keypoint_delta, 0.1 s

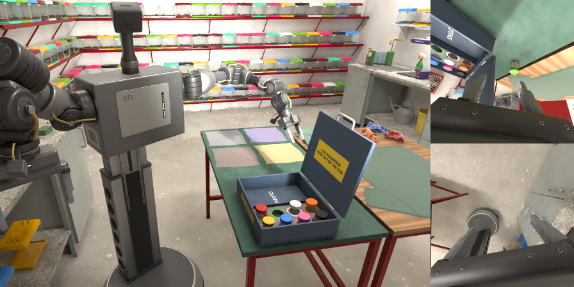R -356 360 471, 0 100 0, -73 0 -68, 110. L 401 577 1301, 37 80 -48, 79 0 61, 63. Base. Camera 799, 0 42 91, 100 0 0

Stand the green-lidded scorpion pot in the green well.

R500500499 L542498517491498480480499498 B500500500
